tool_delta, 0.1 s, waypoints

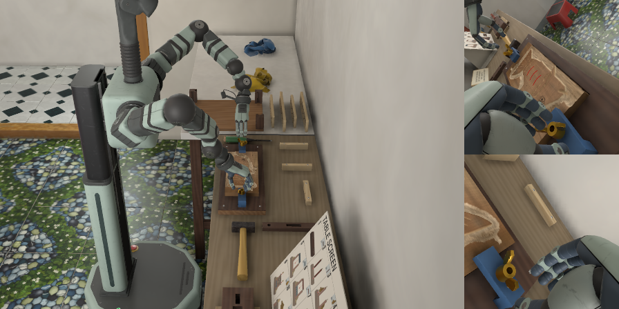R 25 1112 1507, -1 100 1, 99 1 14, 27, tips 13 19 105, 17 59 106, 3 59 105, -11 59 102. L 30 1113 1885, 1 100 -1, 4 1 100, 28, tips 13 -19 105, 17 -60 106, 4 -59 105, -10 -60 102. Base. Camera 1217, 0 54 84, 100 0 0

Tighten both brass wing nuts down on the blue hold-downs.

R492496498500500469501t499499500i500500500m500500500r500500500 L504509498499500471500t500501500i501500500m500500500r500501500 B500500500
